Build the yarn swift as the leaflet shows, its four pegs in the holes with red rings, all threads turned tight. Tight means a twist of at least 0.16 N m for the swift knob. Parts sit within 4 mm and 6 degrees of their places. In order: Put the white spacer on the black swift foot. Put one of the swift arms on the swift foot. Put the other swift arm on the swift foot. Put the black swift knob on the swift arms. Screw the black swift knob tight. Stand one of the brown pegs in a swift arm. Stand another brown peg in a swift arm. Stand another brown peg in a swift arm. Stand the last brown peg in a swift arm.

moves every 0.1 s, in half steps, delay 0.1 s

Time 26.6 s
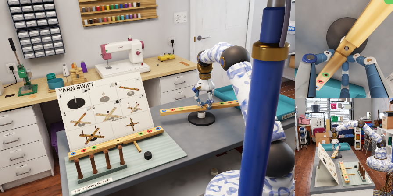C524 R568643525504600498480503598027t500466647i509512642m490511642e572560448

R500510500
hold
hold
R502500499500502500500t500524490i497485494m499489498
R502500499501504502500t500509498i499496499m500497500
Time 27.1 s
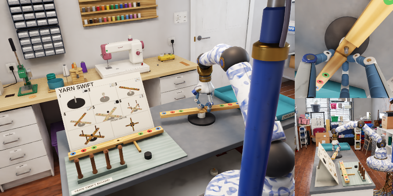C524 R568644525504600498480503598027t500466647i509512642m490511642e572560448

R502500499502506504500t500499500i501500500m499500500
R504500498502506504500t500499500i501501500m499501500
R504500498502506504500t500498500i502501500m497500500
R504500498502506504500t500498500i502501500m497501500
Rt500495500i508503502m491503502
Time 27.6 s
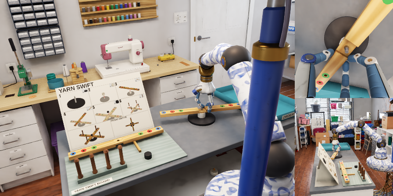C524 R569644525501600499485501599032t500462647i511514643m488513642e573559447

R502500499501504502500t500489499i521507503m477509503
R502498499501504502500t500491500i521507504m478508504
R504494500t500496500i517505502
R503490501t500502500i509502501
R502486499t500504500m497501500
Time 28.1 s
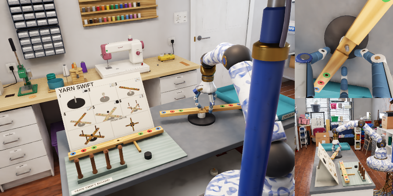C524 R570643525500600500488500599067t500454647i534521646m466521646e574558447

R502478499t500504500i503500500m498500500
R500470500i500499500m500499500
R495458498i498498500m502498500
R483448492501500502500t500507499i490494498m509494498
R450456476503496503500t500502500i498499500m502499500
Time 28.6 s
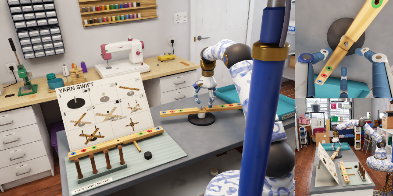C524 R568634524500600500488500599062t500459647i533519646m467519646e574556444

R414472459507494506500t500508498i492496498m508495498
R393488448508492508500t500499500i505503501m496502501
R385496445506492508500
R380502445506492508500
R379502443508492508500
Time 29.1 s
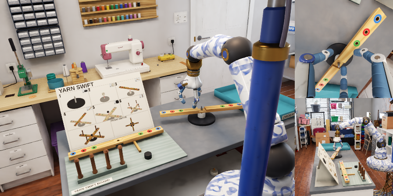C524 R540630512493600506481492598061t500461646i534520646m467519646e567548432

R382502444508490508500i501500500
R382500444506490508500
R380502445506492508500
R383500446508492508500
R382500444508490509500
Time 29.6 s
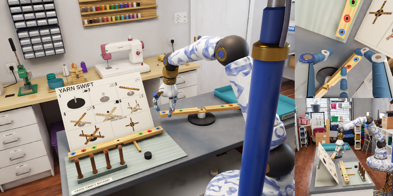C524 R508631497486598512474484595062t500461646i534520646m466519646e560546424

R382502444508490509500
R382502444508492508500
R383502446506492508500
R389502450506492508500
R397504453506492508500
